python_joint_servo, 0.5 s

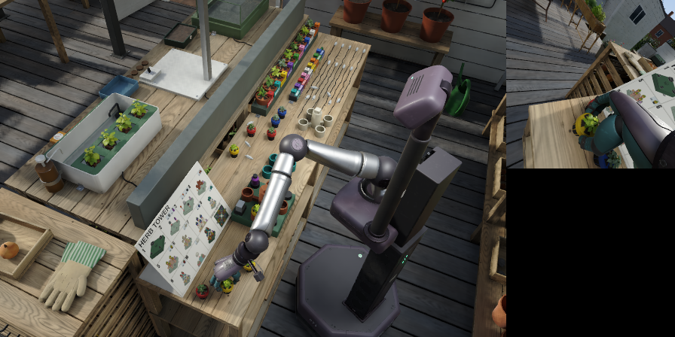R joints -45 74 63 79 74 -47 -111, 181 643 90, 0 0 -100, 36 93 0, 40, tips 15 17 124, 24 73 125, 6 73 125, -10 40 59, -21 40 53. Torso joints 703. Base. Camera -344 1018 1461, 48 -44 -75, -65 -76 3
arm.servo_j([-0.788, 1.299, 1.099, 1.386, 1.299, -0.822, -1.942])
arm.gripper.move(0.040)
arm.move_thumb(0.015, 0.017, 0.124)
arm.move_index(0.024, 0.073, 0.125)
arm.move_middle(0.006, 0.073, 0.125)
arm.move_ring(-0.010, 0.040, 0.059)
arm.move_little(-0.021, 0.040, 0.053)
torso.move(0.703)
base.move(0.000, 0.000, 0.000)

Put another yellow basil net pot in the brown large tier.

arm.servo_j([-0.579, 1.023, 1.184, 1.752, 1.375, -1.095, -1.495])
arm.gripper.move(0.025)
arm.move_thumb(0.016, 0.030, 0.122)
arm.move_index(0.023, 0.066, 0.124)
arm.move_middle(0.006, 0.066, 0.124)
arm.move_ring(-0.010, 0.042, 0.056)
arm.move_little(-0.021, 0.041, 0.051)
torso.move(0.704)
